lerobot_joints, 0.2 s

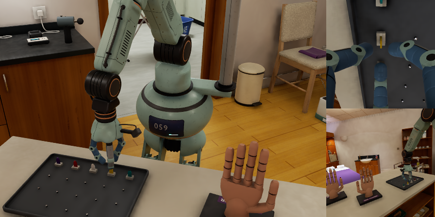R joints 10 26 110 2 37 18, 443 -84 60, 0 0 -100, 87 -50 0, 24, tips 0 -19 147, 17 10 147, -17 10 146. Torso joints 285. Base. Camera 1192 267 684, -85 -21 -48, -25 97 1
{"j1.pos": 10.5, "j2.pos": 25.8, "j3.pos": 110.3, "j4.pos": 2.2, "j5.pos": 36.8, "j6.pos": 17.7, "grip.pos": 17, "thumb_x.pos": 0.0, "thumb_y.pos": -19.4, "thumb_z.pos": 146.5, "index_x.pos": 17.3, "index_y.pos": 9.8, "index_z.pos": 147.0, "middle_x.pos": -17.3, "middle_y.pos": 10.2, "middle_z.pos": 146.4, "t1.pos": 285.1, "forward.pos": 0.0, "left.pos": 0.0, "turn_left.pos": 0.0}

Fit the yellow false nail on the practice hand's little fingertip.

{"j1.pos": 10.4, "j2.pos": 27.2, "j3.pos": 110.6, "j4.pos": 2.3, "j5.pos": 35.0, "j6.pos": 17.6, "grip.pos": 11, "thumb_x.pos": 0.0, "thumb_y.pos": -14.4, "thumb_z.pos": 144.5, "index_x.pos": 9.3, "index_y.pos": 4.8, "index_z.pos": 143.0, "middle_x.pos": -10.3, "middle_y.pos": 6.2, "middle_z.pos": 143.4, "t1.pos": 285.1, "forward.pos": 0.0, "left.pos": -0.1, "turn_left.pos": 0.0}
